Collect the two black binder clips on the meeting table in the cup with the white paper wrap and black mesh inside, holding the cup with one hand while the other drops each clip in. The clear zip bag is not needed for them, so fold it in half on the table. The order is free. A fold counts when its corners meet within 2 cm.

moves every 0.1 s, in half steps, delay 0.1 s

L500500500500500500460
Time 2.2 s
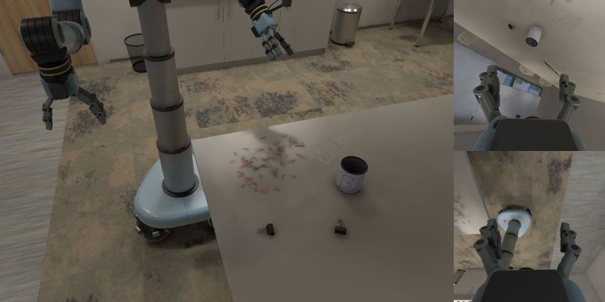C542 R407628420501600500403501475104e388596492 L546627506549564442550533580104e524588619

L505496499498492503460
L515492497495478509460
L524490495492466514460
L525490496492462514460
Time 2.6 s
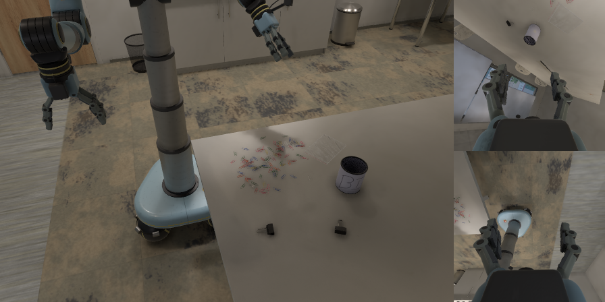C542 R407628420501600500403501475104e388596492 L547627506551565444544536582079e524589618

L525490496492464514465
L524490495490464513500
L524490495490464513500
L524490495492464514500
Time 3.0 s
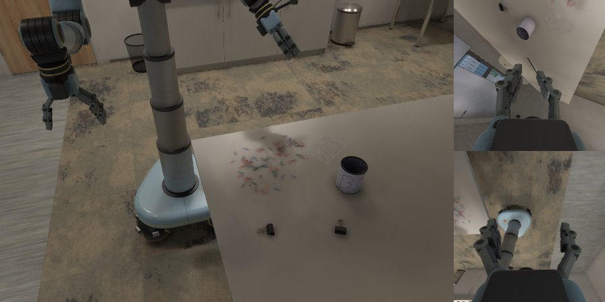C542 R407628420501600500403501475104e388596492 L553625505558568455515545588030e524594611

L525488496492464514500
L525490496491464516500
L525490496491462516500
L524490495492464514500
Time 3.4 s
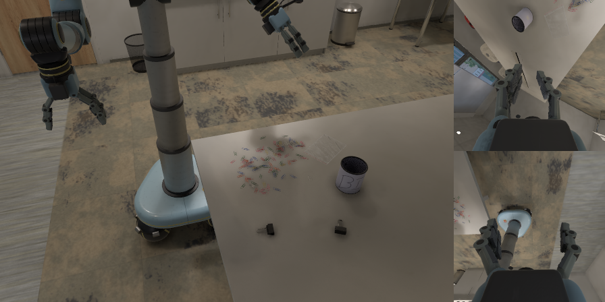C542 R407628420501600500403501475104e388596492 L558623504561572466487551585030e528596603

L524490495492464514500
L524490495492464514500
L523488497492464514500
L523490497492464514500
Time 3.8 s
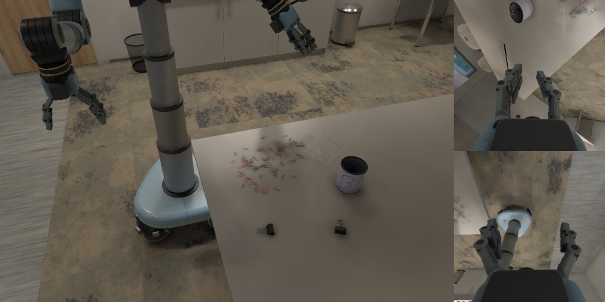C542 R407628420501600500403501475104e388596492 L562621503560577477461553576030e533597594

L523490497492464514500
L524490495492464514500
L522490494491464516500
L522490494491464516500
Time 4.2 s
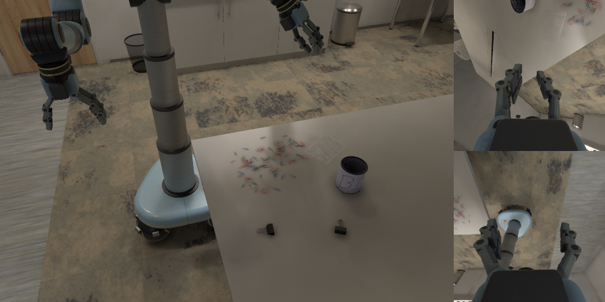C542 R407628420501600500403501475104e388596492 L567619502557581488439552560030e539595586

L521488496492464514500
L523488497492464514500
L521490496490464513500
L522490494490464513500
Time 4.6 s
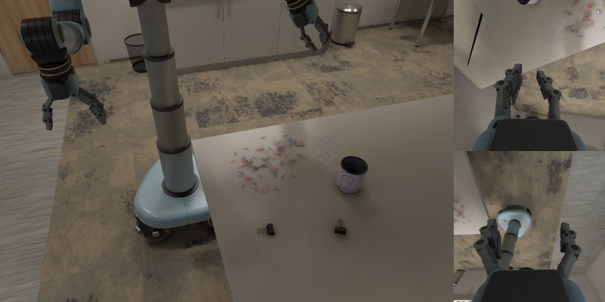C542 R407628420501600500403501475104e388596492 L572617501550587496421547539030e546592580

L522490494491464516500
L521490496491464516500
L521490496492464514500
L522490494492464514500
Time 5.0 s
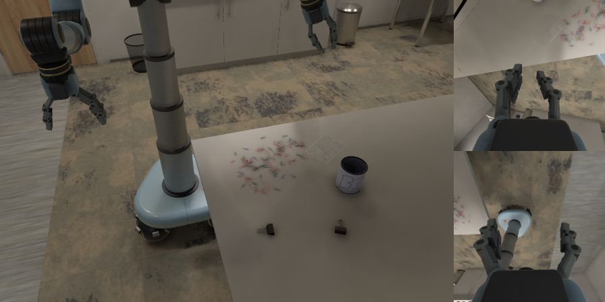C542 R407628420501600500403501475104e388596492 L576616500542591502410541517030e553586575

L522488494491464516500
L522488494489464515500
L522490494490464513500
R499498502 L522490494492464514500
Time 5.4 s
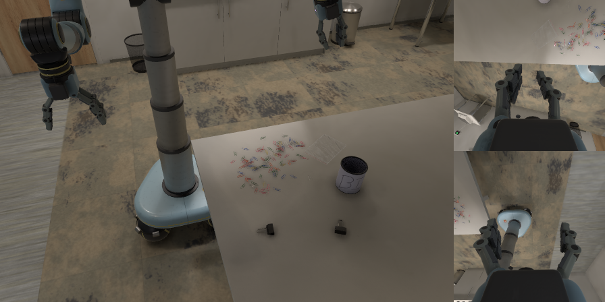C542 R408628420501600500403501475104e388596492 L581614498530595506405530488030e558581572

L519490495492464514500
L520488493490464513500
L520490493489464515500
L520488493489464515500
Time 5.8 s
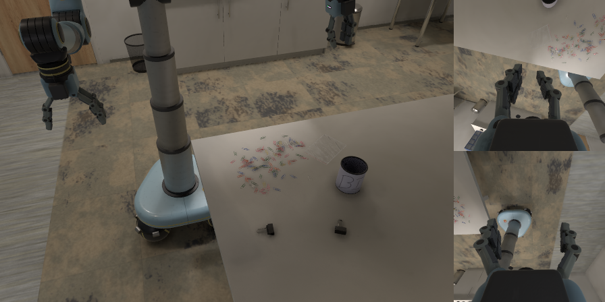C542 R407628420501600500403501475104e388596492 L585612497518598506409519462030e561577569

L520488493492466514500
L521488491492466514500
L521490491492464514500
L522490494490464513500
